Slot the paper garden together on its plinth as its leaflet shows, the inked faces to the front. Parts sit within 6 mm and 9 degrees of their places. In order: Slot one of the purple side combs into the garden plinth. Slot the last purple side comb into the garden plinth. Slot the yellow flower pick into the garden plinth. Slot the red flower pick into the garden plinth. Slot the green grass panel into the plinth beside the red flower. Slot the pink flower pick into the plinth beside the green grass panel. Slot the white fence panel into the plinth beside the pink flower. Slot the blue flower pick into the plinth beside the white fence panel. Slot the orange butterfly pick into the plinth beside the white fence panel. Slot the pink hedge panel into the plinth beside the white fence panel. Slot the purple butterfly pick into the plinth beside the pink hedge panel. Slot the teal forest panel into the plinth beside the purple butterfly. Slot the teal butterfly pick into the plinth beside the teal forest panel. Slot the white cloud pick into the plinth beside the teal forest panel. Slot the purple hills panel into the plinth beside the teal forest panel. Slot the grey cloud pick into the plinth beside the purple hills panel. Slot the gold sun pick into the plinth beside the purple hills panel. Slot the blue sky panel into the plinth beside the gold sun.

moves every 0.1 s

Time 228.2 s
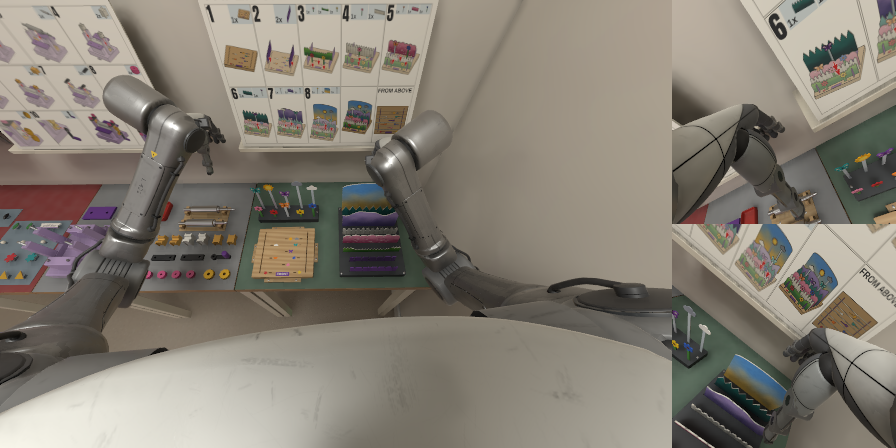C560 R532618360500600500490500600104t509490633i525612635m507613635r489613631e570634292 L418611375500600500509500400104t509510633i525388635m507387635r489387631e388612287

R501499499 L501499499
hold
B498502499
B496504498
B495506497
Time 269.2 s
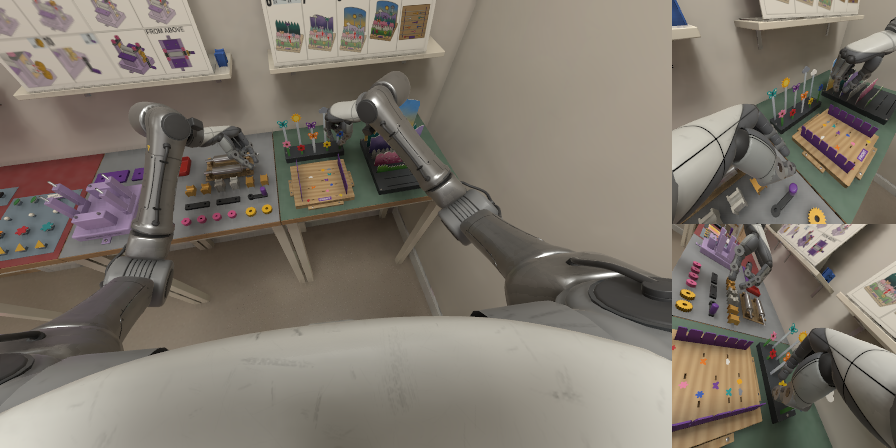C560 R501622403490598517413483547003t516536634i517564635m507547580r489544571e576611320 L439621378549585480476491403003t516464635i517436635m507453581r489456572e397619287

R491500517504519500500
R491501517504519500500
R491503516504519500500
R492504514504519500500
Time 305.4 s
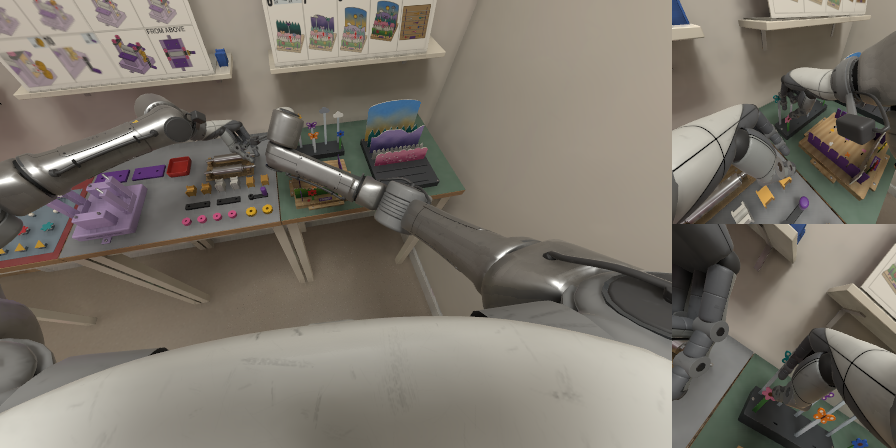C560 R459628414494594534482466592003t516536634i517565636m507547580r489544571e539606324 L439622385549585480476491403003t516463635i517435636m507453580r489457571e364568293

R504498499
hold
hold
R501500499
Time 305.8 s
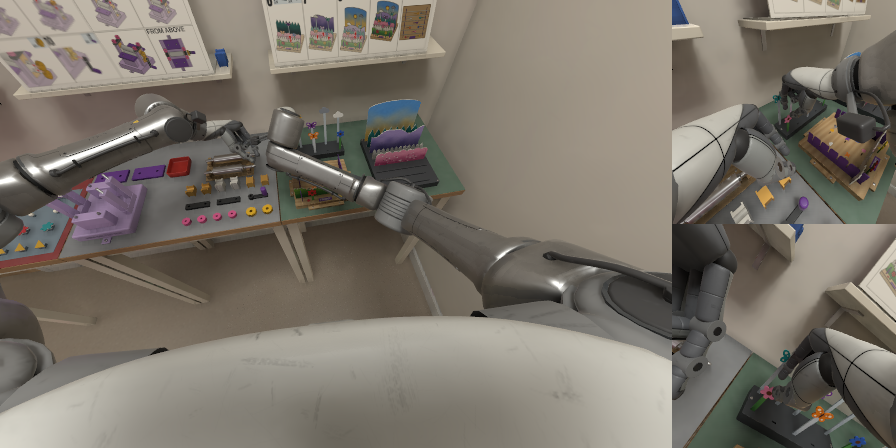C560 R459628414494594534483466592003t516536634i517565636m507547580r489544571e539606324 L439622385549585480476491403003t516463635i517435636m507453580r489457571e364568293

R501505498
R502510498
R502512498
R501511498
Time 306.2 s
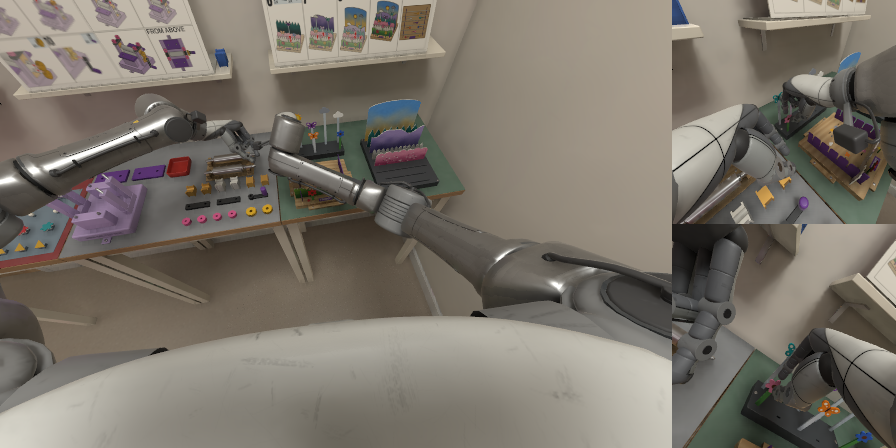C560 R460633414494594534482466592003t516536634i517565636m507547580r489544571e539607323 L439622385549585480476491403003t516463635i517435636m507453580r489457571e364568293

R501506499
hold
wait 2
Rt500503500i500496500
Rt500504500i500495500
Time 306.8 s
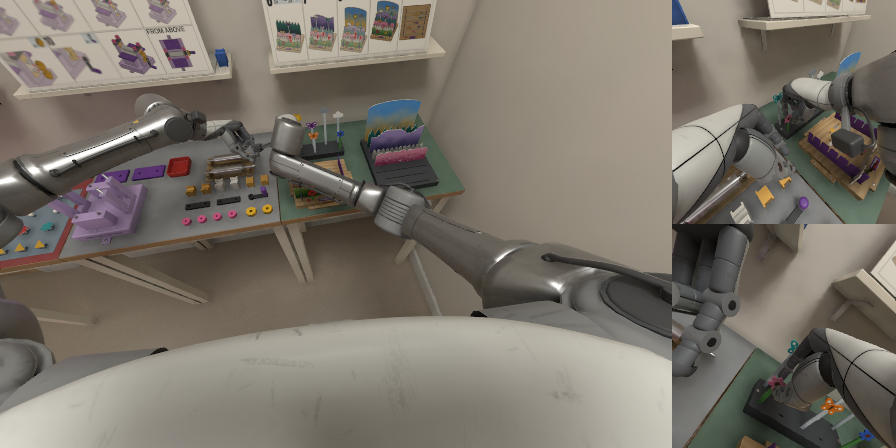C560 R460634414494594534482466592002t516537634i517564636m507547580r489544571e539608322 L439622385549585480476491403003t516463635i517435636m507453580r489457571e364568293

Rt501504500i501494500
Rt501504500i501494500
Rt501504500i501494499
Ri500496499
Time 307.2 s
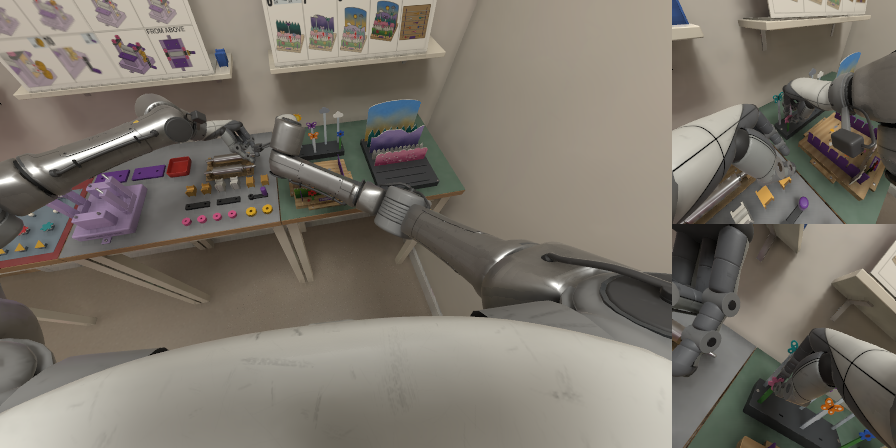C560 R460634414494594534483466592000t517542634i518558636m507547580r489544571e539608322 L439622385549585480476491403003t516463635i517435636m507453580r489457571e364568293

Rt500507498i501490497
Rt503524489i505474488m500500497r500500497
Rt505538479i509460476
Rt506541475i510457471m500500496r500500497
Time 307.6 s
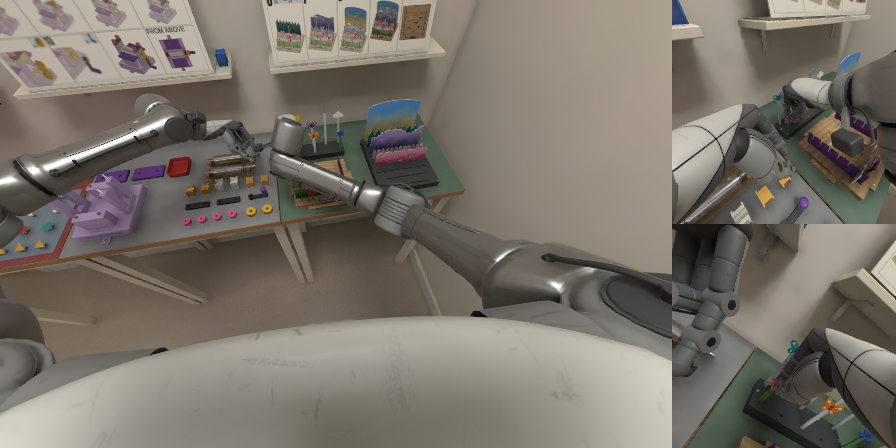C560 R460634414494594534483466592000t517544634i518555636m507547578r489544569e539608322 L439622385549585480476491403003t516463635i517435636m507453580r489457571e364568293

R501496498t506541476m500500497r500500497 L502498498
R501492498t506540476m500500497r500500497
R501487499t505540476i510457471m500500497r500500497
R501485499t505540476m500500497r500501497 L501499499
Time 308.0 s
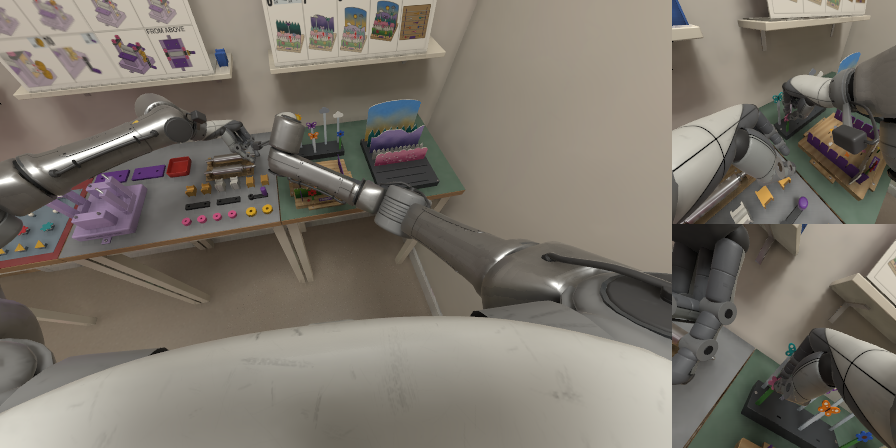C560 R460631414494594534483466592000t518545633i518556636m507547574r489544565e539607323 L439622385549585480476491403003t516463635i517435636m507453580r489457571e364568293

R502479498t505539476m500500497r500501497
R503469497t505539476m500500497r500501497
R510464490t505539477m500500497e510492509
R520467479499500500500t505538477m500501497r500501498e527490514
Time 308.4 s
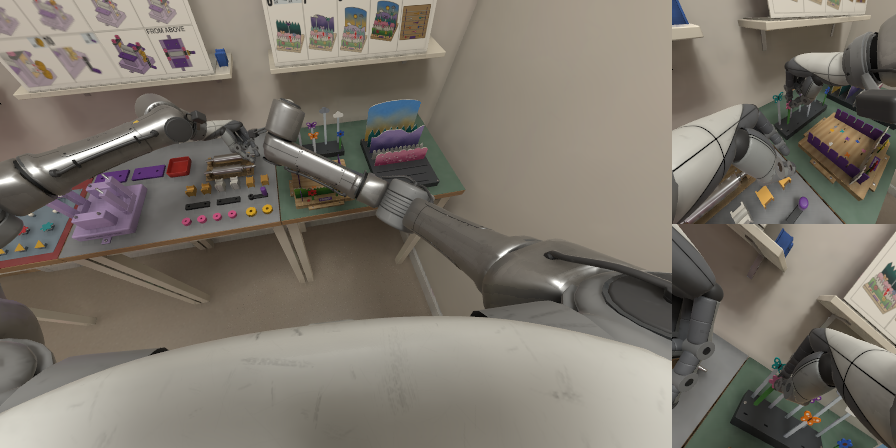C560 R461619412494594534483465592000t518546633i518557636m507547570r489545562e542605325 L439622385549585480476491403003t516463635i517435636m507453580r489457571e364568293

R529479470497501499500t504537478i510455470e537495510
R535494464496501499500t504536479m500501499r500502499e536507499
R536506462496501499500t504536479m500501499e532517489
R535512462496501499500t504536479e530520484
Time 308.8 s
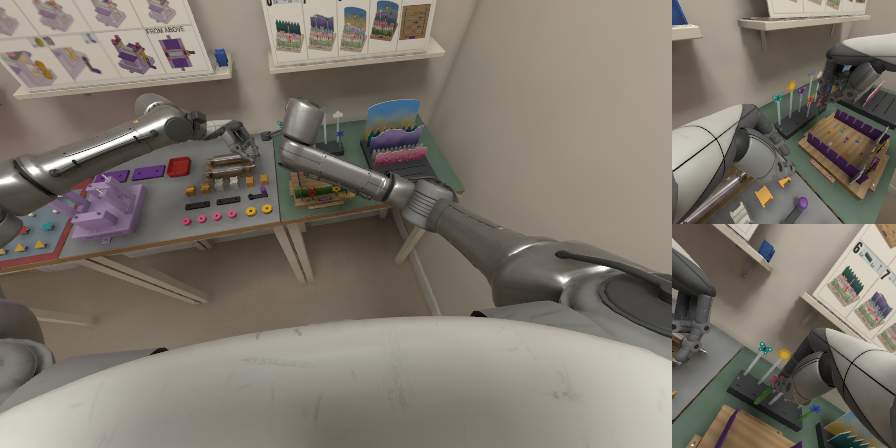C560 R474615397494595531483469594000t518547632i518557636m507548568r489547560e557608325 L439622385549585480476491403003t516463635i517435636m507453580r489457571e364568293

R534515464496501499500t504536478i510454469
R532516466496501498500t504536479
R527514471t504536479
R520510479497500499500t503536479
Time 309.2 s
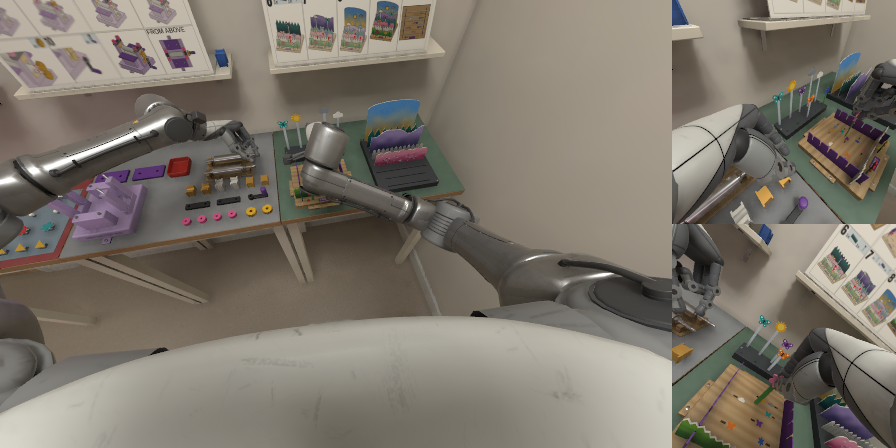C560 R487622383496596527484472595000t518547632i518557636m507549567r489547560e569616316 L439622385549585480476491403003t516463635i517435636m507453580r489457571e364568293

R512506487t503536479
R506503494t503535479
Rt503535479
Rt503535480
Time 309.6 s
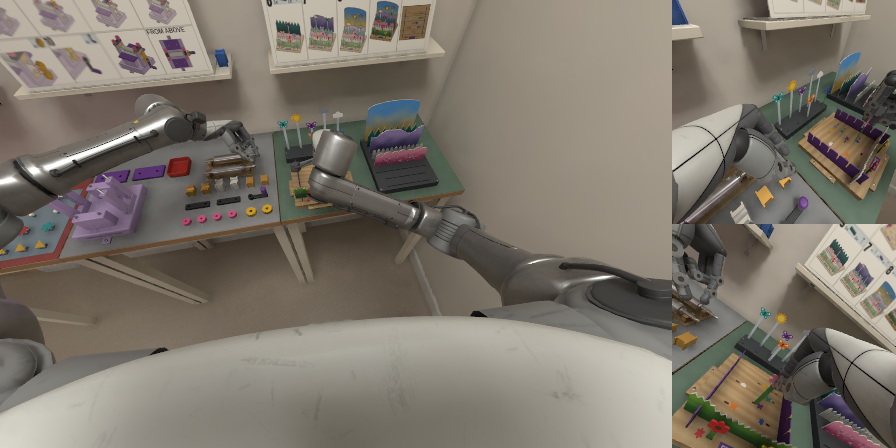C560 R490623380496597525484474595000t518547632i518557636m507549567r489547560e572618314 L439622385549585480476491403003t516463635i517435636m507453580r489457571e364568293

R501499499t503535480
Rt503535480
Rt503535480
R502502493t503535480
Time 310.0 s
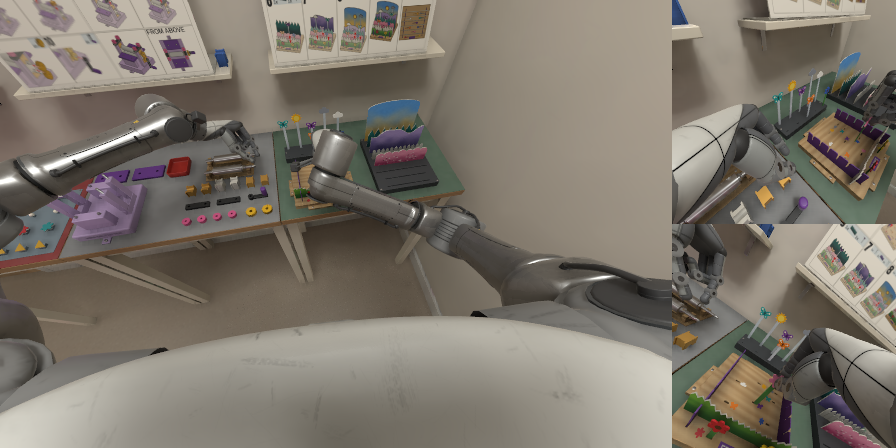C560 R490623380496597525484475595000t518547632i518557636m507549567r489547560e571618314 L439622385549585480476491403003t516463635i517435636m507453580r489457571e364568293

R505506484500501500500t503535480
R506511481t503535480e508508490
R505514485t503535480i510453468
R503512491t503535480
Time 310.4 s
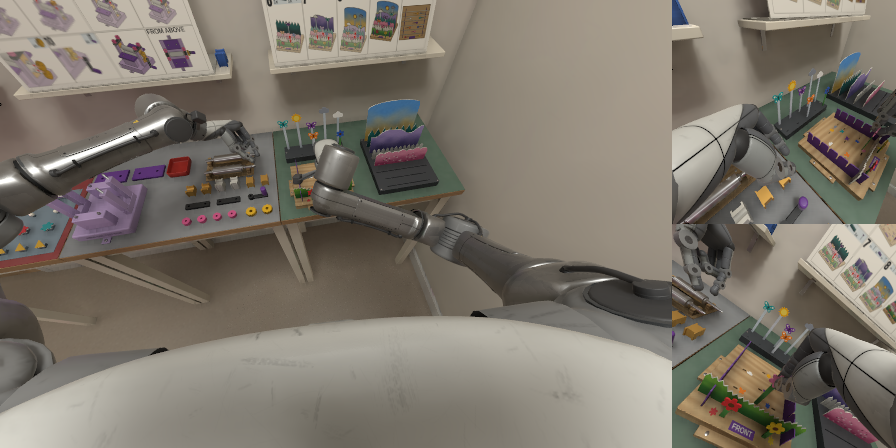C560 R492628374497597525485474595000t518547632i518557636m507549567r489547560e574621310 L439622385549585480476491403003t516463635i517435636m507453580r489457571e364568293

Rt503535480
Rt503535480
Rt502535480
Rt502535480
